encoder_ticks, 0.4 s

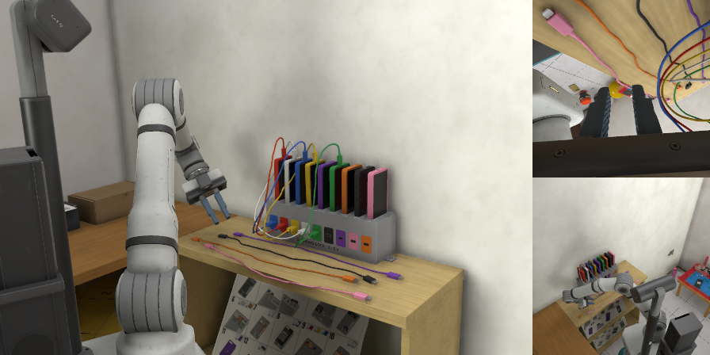R joints -63 29 92 -26 93 -6, 355 358 92, 16 -65 -74, 94 -13 32, 22. Torso joints 316. Camera -184 -921 532, 45 86 -24, 88 -47 -4
1333,2382,3091,1749,3104,1977,22,316

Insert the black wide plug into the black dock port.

1377,2296,3179,1780,3105,2157,22,316
